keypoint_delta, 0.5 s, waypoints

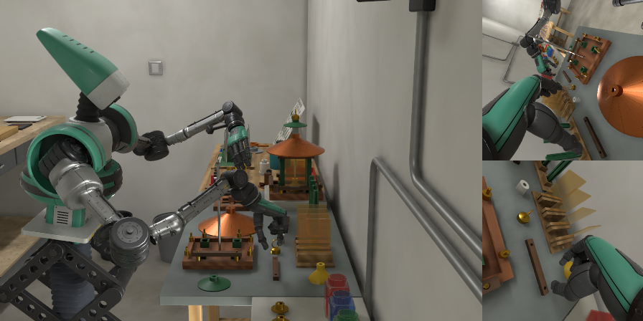R 79 610 1558, 14 97 -21, 82 1 57, 18, tips 15 24 125, 16 70 126, 7 44 74, -10 40 66, -21 39 59. L 4 493 1987, 41 88 -22, 25 12 96, 96, tips 15 12 123, 21 -106 124, 4 -106 125, -13 -107 122, -28 -104 102. Base. Camera 700, 0 23 97, 100 1 0

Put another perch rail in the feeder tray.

R526504511478500504482500476t500501500i500500500m500500500r500501499l500500499 L499500499501499502502500502 B500500500
